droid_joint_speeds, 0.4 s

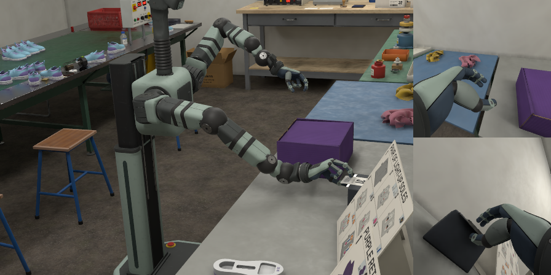R joints 95 21 17 51 -19 52 -33, 790 -325 79, 88 -17 -45, 44 -7 90, 27, tips 13 20 104, 20 59 105, 5 59 105, -8 34 55. L joints 162 52 27 125 35 14 23, 536 231 208, 42 -58 -70, -81 -58 0, 40, tips 12 -13 104, 20 -65 105, 5 -66 105, -8 -34 56. Torso joints 634. Base. Camera 959 -2017 843, -33 88 -34, 94 33 -6

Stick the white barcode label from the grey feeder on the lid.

[-0.02, -0.01, 0.01, -0.04, 0.01, -0.02, 0.01, 0.72, 0.000, 0.005, 0.000, 0.000, -0.009, 0.000, 0.000, -0.010, 0.000, 0.000, 0.000, 0.000, 0.00, 0.00, 0.00, 0.00, 0.00, 0.00, 0.00, 0.50, 0.000, 0.000, 0.000, 0.000, 0.000, 0.000, 0.000, 0.000, 0.000, 0.000, 0.000, 0.000, 0.000, 0.000, 0.000, 0.000]
